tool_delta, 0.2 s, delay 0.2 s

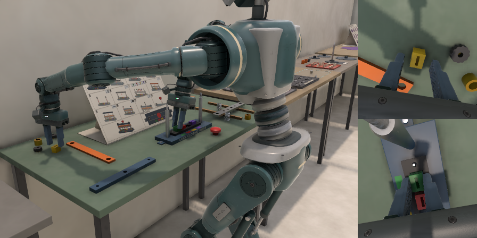R -8 454 1232, -17 96 -20, -77 0 64, 19. L -448 465 1089, 0 100 0, -93 0 37, 40. Base. Camera 502, 0 33 94, 100 0 0

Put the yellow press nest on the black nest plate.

R498500507500500500481 L499500514500500500500 B500500500
